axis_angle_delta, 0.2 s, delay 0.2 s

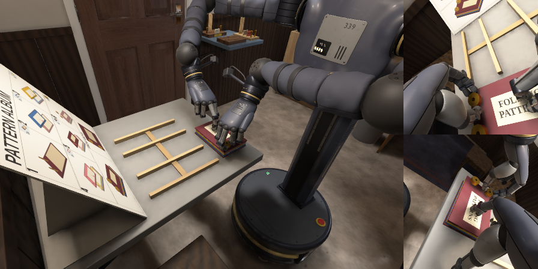R 454 -155 36, 2 5 -100, -4 100 5, 96, tips 15 -12 123, 24 106 124, 6 106 125, -10 41 66, -21 39 60. L 469 -7 42, 0 0 -100, -95 -30 0, 24, tips 15 -27 124, 23 -67 125, 6 -67 125, -10 -40 65, -21 -39 59. Base. Camera 800 366 451, -42 -67 -61, -86 51 4

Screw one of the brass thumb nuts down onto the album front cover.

right position: -0.1 -0.3 -1.3; rotation: -0.95 0.30 0.02 3.0; thumb: 0.0 0.1 0.1; index: 0.0 -0.1 0.0; middle: 0.0 -0.6 0.3; ring: 0.0 0.0 0.0; little: 0.0 0.0 -0.1
left position: 0.2 0.0 -0.2; rotation: 0.00 0.01 -1.00 17.4; gripper: 2.0; thumb: 0.0 -0.2 0.0; index: 0.0 0.3 0.0; middle: 0.0 0.4 0.0; ring: 0.0 0.0 0.0; little: 0.0 0.0 0.0
base: 0.0 0.0 0.0
